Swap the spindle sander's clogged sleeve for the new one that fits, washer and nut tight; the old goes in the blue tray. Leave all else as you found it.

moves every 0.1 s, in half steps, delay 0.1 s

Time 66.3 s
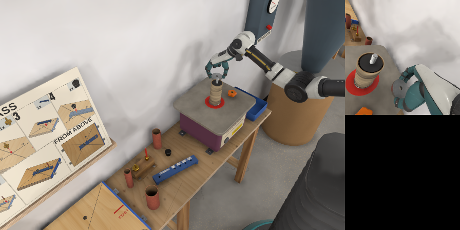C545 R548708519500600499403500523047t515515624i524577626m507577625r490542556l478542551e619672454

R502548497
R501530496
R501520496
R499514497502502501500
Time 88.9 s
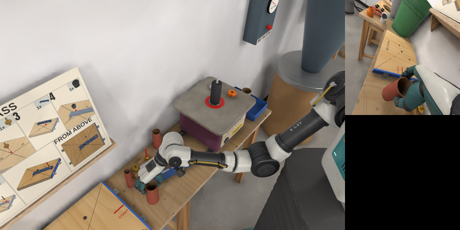C545 R470736388500600500408500460045t515516624i524577625m506577625r490540560l479540554e569694387

R508394527500514500500
R508392527500514500500r500501498l500501498
R507390529501514498500
R507392529501514498500
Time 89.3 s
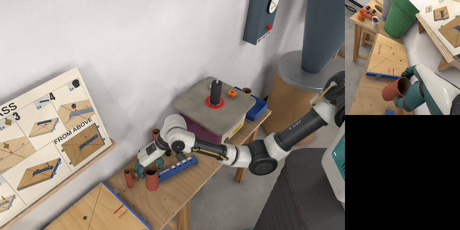C545 R471716393499600500405499469045t515516624i524577625m506577625r490541557l478541552e567693388

R507390529500514500500r499502499
R510390528500514500500
R510390528500514500500
R508390527501514498500
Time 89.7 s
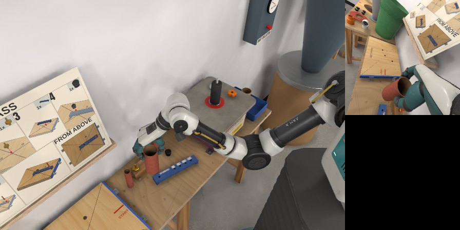C545 R472695399499600500403499478045t515516624i524577625m506577625r490543556l478542551e561688391

R508392527501514498500
R508394527500514500500
R508398527500514500500
R509408523500512500500
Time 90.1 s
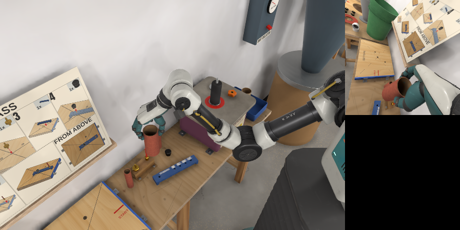C545 R473675405500600500401500487045t515516624i524577625m506577625r490543556l478542551e553680394

R506428516500508500500
R506452509500506500500
R503476502
R503490499
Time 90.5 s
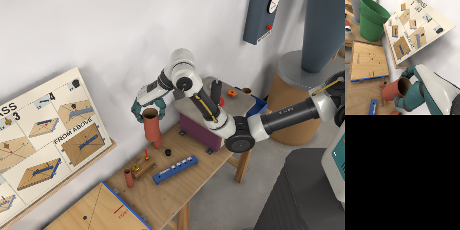C545 R474660409500600500400499494045t515516624i524577625m506577625r490543556l478542551e547672397

hold
hold
Rt503523495m499488497
B500500493
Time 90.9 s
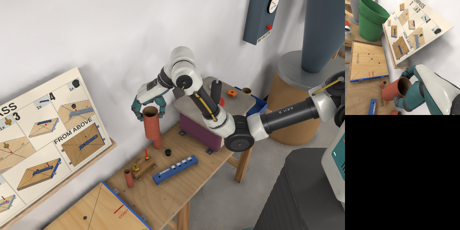C545 R474660409500600500400500494045t515516624i524577625m506577625r490543556l478542551e547671397

B499501481
B499501467
B498502455
B498502443
